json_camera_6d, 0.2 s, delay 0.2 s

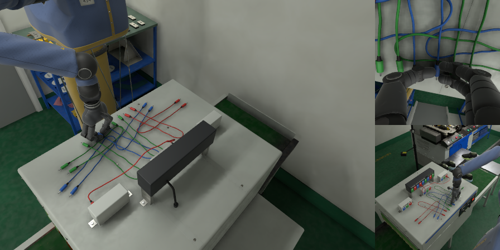R -382 42 1098, -10 67 74, -51 60 -61, 5, tips 0 -15 160, 15 12 161, -15 12 161. Base. Camera 887, 9 -66 -74
{"arm": {"position": [-0.382, 0.042, 1.098], "rotation": [0.854, 0.437, -0.283, -0.511, 0.602, -0.613], "gripper": 0.005, "thumb": [0.000, -0.015, 0.160], "index": [0.015, 0.012, 0.161], "middle": [-0.015, 0.012, 0.161]}, "base": [0.000, 0.000, 0.000]}

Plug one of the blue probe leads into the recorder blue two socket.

{"arm": {"position": [-0.381, 0.040, 1.097], "rotation": [0.854, 0.437, -0.283, -0.512, 0.604, -0.611], "gripper": 0.000, "thumb": [0.000, -0.006, 0.154], "index": [0.015, 0.007, 0.157], "middle": [-0.015, 0.007, 0.157]}, "base": [0.000, 0.000, 0.000]}
